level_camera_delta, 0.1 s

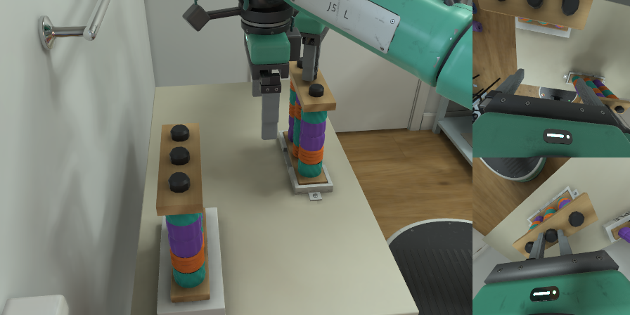R 134 397 814, 0 100 1, -36 0 -93, 27. L 34 345 587, 0 100 -1, -8 1 100, 110. Base. Camera 616, -1 59 80, 100 2 0

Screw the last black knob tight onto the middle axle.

R499500500499558500473 L500500500 B500500500
